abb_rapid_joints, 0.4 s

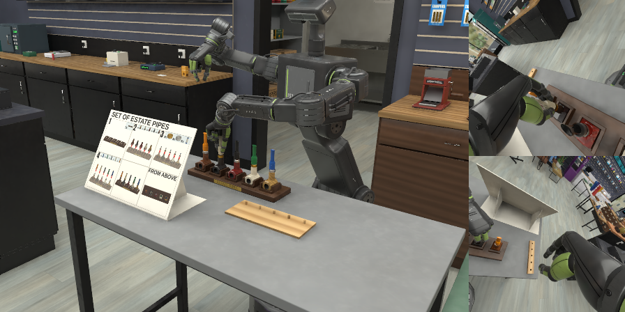R joints 110 72 -70 128 -92 96 -126, 382 -277 352, 0 0 -100, 100 0 0, 6, tips 15 32 124, 15 62 125, 7 44 74, -10 40 66, -21 39 59. L joints 83 21 -91 91 107 -55 -41, 424 -59 122, 1 -3 -100, 23 97 -3, 12, tips 15 -33 124, 23 -59 125, 6 -61 125, -10 -43 56, -22 -42 51. Torso joints 471. Base. Camera 1250 1250 642, -53 -78 -34, -83 56 1
T_ROB_R: MoveAbsJ [109.7,72.5,-70.0,128.0,-92.0,96.1,-125.5], vmax, fine, tool0;
T_ROB_R: g_MoveTo 6.0;
T_ROB_R: Set_thumb [15.4,32.0,124.1];
T_ROB_R: Set_index [15.3,62.3,125.3];
T_ROB_R: Set_middle [6.6,43.7,74.2];
T_ROB_R: Set_ring [-9.6,39.8,66.1];
T_ROB_R: Set_little [-21.2,39.3,59.3];
T_ROB_L: MoveAbsJ [83.4,21.1,-91.0,91.3,107.1,-54.9,-41.5], vmax, fine, tool0;
T_ROB_L: g_MoveTo 12.3;
T_ROB_L: Set_thumb [14.7,-33.0,123.9];
T_ROB_L: Set_index [23.5,-59.1,125.1];
T_ROB_L: Set_middle [6.5,-61.5,124.8];
T_ROB_L: Set_ring [-10.0,-43.0,55.9];
T_ROB_L: Set_little [-21.8,-41.7,51.1];
Set_torso [471.3];
Set_base [0.0,0.0,0.0];

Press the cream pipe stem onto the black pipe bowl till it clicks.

T_ROB_R: g_MoveTo 5.7;
T_ROB_R: Set_thumb [15.4,31.5,124.0];
T_ROB_R: Set_index [15.3,62.5,125.5];
T_ROB_R: Set_middle [6.5,43.8,74.4];
T_ROB_R: Set_ring [-9.7,39.7,66.0];
T_ROB_R: Set_little [-21.4,39.7,58.9];
T_ROB_L: MoveAbsJ [82.7,21.1,-91.1,91.1,106.7,-54.6,-41.9], vmax, fine, tool0;
T_ROB_L: g_MoveTo 0.0;
T_ROB_L: Set_thumb [14.8,-44.6,120.6];
T_ROB_L: Set_index [22.6,-54.7,123.7];
T_ROB_L: Set_middle [6.2,-54.1,121.7];
T_ROB_L: Set_ring [-10.1,-43.3,55.8];
T_ROB_L: Set_little [-21.3,-41.3,51.4];
Set_base [0.0,-0.3,0.0];
